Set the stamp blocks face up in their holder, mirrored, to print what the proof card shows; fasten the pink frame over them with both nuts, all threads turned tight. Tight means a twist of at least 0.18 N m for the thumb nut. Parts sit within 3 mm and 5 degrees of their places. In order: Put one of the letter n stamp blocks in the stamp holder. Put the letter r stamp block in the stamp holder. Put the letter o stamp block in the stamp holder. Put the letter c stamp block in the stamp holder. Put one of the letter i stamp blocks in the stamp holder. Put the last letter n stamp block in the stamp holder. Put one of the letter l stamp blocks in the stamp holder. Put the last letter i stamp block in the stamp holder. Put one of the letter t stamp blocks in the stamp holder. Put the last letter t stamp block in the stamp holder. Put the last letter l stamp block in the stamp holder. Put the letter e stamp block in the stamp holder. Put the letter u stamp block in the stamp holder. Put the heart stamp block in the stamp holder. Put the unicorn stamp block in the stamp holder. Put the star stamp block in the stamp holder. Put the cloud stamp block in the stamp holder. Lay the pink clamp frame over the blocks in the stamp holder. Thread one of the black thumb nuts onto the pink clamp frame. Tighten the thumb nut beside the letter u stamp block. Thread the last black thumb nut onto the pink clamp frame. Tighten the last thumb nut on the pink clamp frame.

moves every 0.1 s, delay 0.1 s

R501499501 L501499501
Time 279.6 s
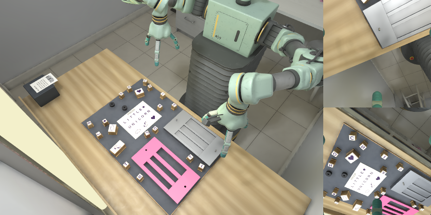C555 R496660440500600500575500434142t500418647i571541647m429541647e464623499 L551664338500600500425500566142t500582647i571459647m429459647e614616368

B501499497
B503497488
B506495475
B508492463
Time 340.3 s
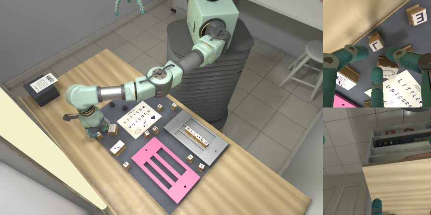C555 R454660528500600500512500401142t500418647i571541647m429541647e469623593 L426702362501600501440500580029t500522646i520489647m481489647e494647384

hold
hold
hold
hold
hold
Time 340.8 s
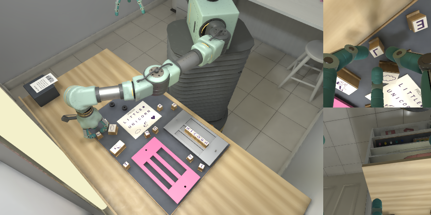C555 R454660528500600500512500401142t500418647i571541647m429541647e469623593 L426702362500600500440500580029t500522646i520489647m481489647e493647385

hold
L503498502
hold
hold
hold
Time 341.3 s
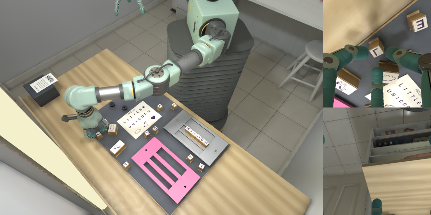C555 R454660528500600500512500401142t500418647i571541647m429541647e469624593 L426702362500600500440500580029t500522646i520489647m481489647e493647384

L502504502500499500500
L502509502
L502513502
L502513502
L502512502
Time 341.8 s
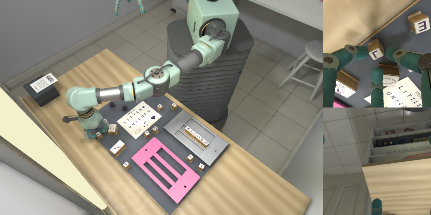C555 R454660528500600500512500401142t500418647i571541647m429541647e469624593 L426705362500600500439500580029t500522646i520489647m481489647e493649384

L503511502t500496500i495502500m504502500
L503507502m505502500
Lt500495501i494503500m505503500
Lt500495500i494503499m505503499
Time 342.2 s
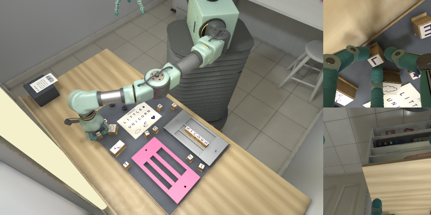C555 R454660528500600500512500401142t500418647i571541647m429541647e469624593 L426709362500600500439500579022t500519646i516491647m484490647e494651383

Lt500495500i499501499m501500499
Lt500494499
Lt500498499i494503498m505502498
Lt500497498i490505496m509505497
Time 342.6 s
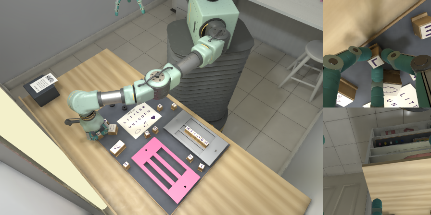C555 R454660528500600500512500401142t500418647i571541647m429541647e469624593 L426709362500600500439500580017t500513647i516491647m484491647e494651383

L502498501
L502495501i492502497m508503497
L502491501500499500500m507502497
L506483502500495500500
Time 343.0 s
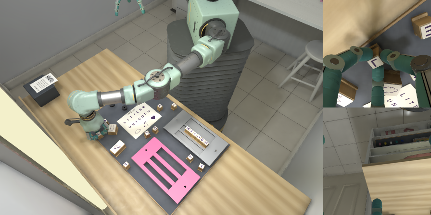C555 R454660528500600500512500401142t500418647i571541647m429541647e469624593 L426709362500600500439500580015t500514646i515493647m485493647e494651384

L512475501500489500500
L526471501500475501500
L540471500500462501500
L551475500500450500500
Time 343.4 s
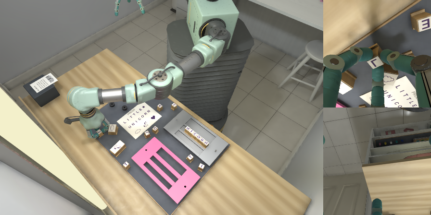C555 R454660528500600500512500401142t500418647i571541647m429541647e469624593 L430702362500600500427500569015t500514646i515493647m485493647e502647376

L557481499501444500500
L558487500501440500500
L558491500501439500500
L558494500501439499500
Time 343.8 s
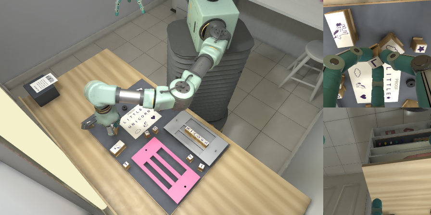C555 R454660528500600500512500401142t500418647i571541647m429541647e469624593 L448696362499600500401499513015t500514646i515493647m485493647e521649364

L559495500502439499500t500499499i491501497m508501497
L559496500502439500500
L559497500502439500500
L559498500501439499500
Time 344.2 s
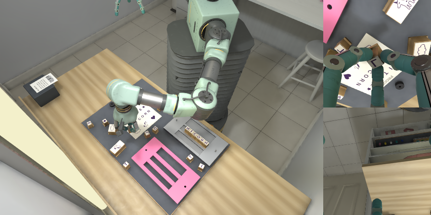C555 R454660528500600500512500401142t500418647i571541647m429541647e469624593 L467695362498600501415499447015t500514646i514493647m485492647e539651357

L558499500501440499500
L558500500502440499500t500499500
L558500500502440499500
L558501499502440499500i491501496
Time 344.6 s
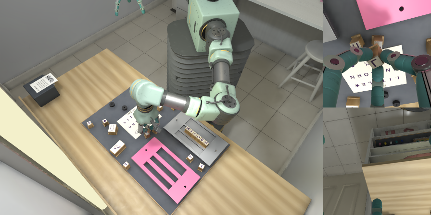C555 R454660528500600500512500401142t500418647i571541647m429541647e469624593 L486695361498600501467500406016t500514646i514493647m485492647e558652355

L557502500502441499500
L553505500502444499500
L549507500502448499500e549498506
L543510500501454499500m509501497e543499508
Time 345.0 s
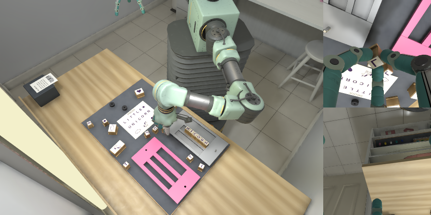C555 R454660528500600500512500401142t500418647i571541647m429541647e469624593 L504696361498600502532502405015t500514646i514493647m485492647e577649357

L537512500501461499500e537501508
L527513500501472499500e526502506
L519513501501481499500
L510509501
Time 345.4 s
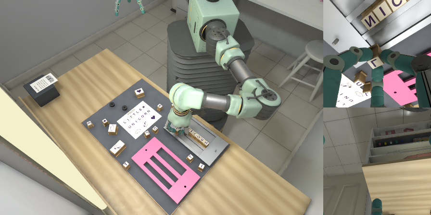C555 R454660528500600500512500401142t500418647i571541647m429541647e469624593 L515701361498600502568503426016t500514646i514493647m485492647e587650359

hold
L502501501500499500500
hold
Lm509502496
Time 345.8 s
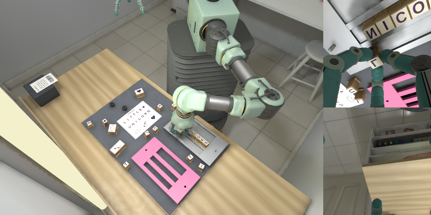C555 R454660528500600500512500401142t500418647i571541647m429541647e469624593 L517703361498600502572503431016t500514646i514493647m485492647e589650360

hold
hold
hold
L499498500
hold
